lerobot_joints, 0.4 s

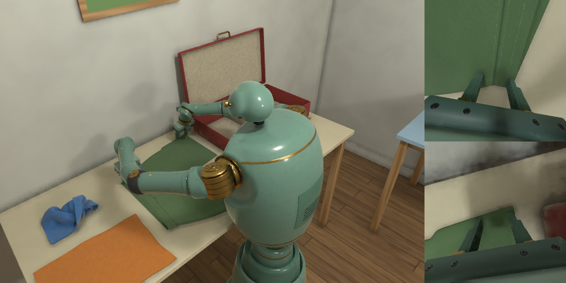R joints 88 12 -85 43 -137 77 20, 729 -166 26, 37 -5 -93, -12 -99 1, 51. L joints 83 27 -75 58 98 -95 51, 663 244 20, 14 0 -99, 12 99 2, 46. Torso joints 255. Base. Camera -441 815 1037, 56 -59 -57, -74 -67 -4
{"right_j1.pos": 88.3, "right_j2.pos": 11.8, "right_j3.pos": -85.5, "right_j4.pos": 42.7, "right_j5.pos": -136.9, "right_j6.pos": 77.2, "right_j7.pos": 20.4, "right_grip.pos": 46, "left_j1.pos": 83.1, "left_j2.pos": 27.4, "left_j3.pos": -74.9, "left_j4.pos": 58.3, "left_j5.pos": 97.7, "left_j6.pos": -95.4, "left_j7.pos": 51.4, "left_grip.pos": 42, "t1.pos": 255.2, "forward.pos": 0.0, "left.pos": 0.0, "turn_left.pos": 0.0}

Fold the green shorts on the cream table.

{"right_j1.pos": 88.2, "right_j2.pos": 11.7, "right_j3.pos": -85.5, "right_j4.pos": 42.5, "right_j5.pos": -136.9, "right_j6.pos": 77.1, "right_j7.pos": 20.4, "right_grip.pos": 46, "left_j1.pos": 83.0, "left_j2.pos": 27.2, "left_j3.pos": -74.9, "left_j4.pos": 57.8, "left_j5.pos": 97.7, "left_j6.pos": -95.3, "left_j7.pos": 51.1, "left_grip.pos": 39, "t1.pos": 255.2, "forward.pos": 0.0, "left.pos": 0.0, "turn_left.pos": 0.0}
